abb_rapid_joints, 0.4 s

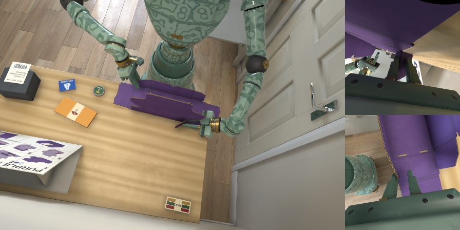R joints 51 49 -65 117 83 -72 -12, 432 -120 42, 20 48 -85, 98 -2 22, 24. L joints 52 29 -49 53 143 -86 117, 557 137 29, 1 -91 -42, 99 6 -11, 17. Torso joints 338. Base. Camera 933 38 948, -40 3 -92, -21 97 13
T_ROB_R: MoveAbsJ [50.9,48.9,-65.2,117.0,82.7,-71.6,-12.5], vmax, fine, tool0;
T_ROB_R: g_MoveTo 23.9;
T_ROB_L: MoveAbsJ [52.5,28.5,-48.9,52.7,142.9,-85.7,117.0], vmax, fine, tool0;
T_ROB_L: g_MoveTo 17.1;
Set_torso [338.2];
Set_base [0.0,0.0,0.0];

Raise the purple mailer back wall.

T_ROB_R: MoveAbsJ [54.2,45.7,-65.3,111.7,86.8,-73.7,-14.3], vmax, fine, tool0;
T_ROB_R: g_MoveTo 23.8;
T_ROB_L: MoveAbsJ [52.7,28.4,-48.9,52.3,143.1,-86.3,116.6], vmax, fine, tool0;
T_ROB_L: g_MoveTo 0.0;
Set_base [-0.1,0.0,0.0];
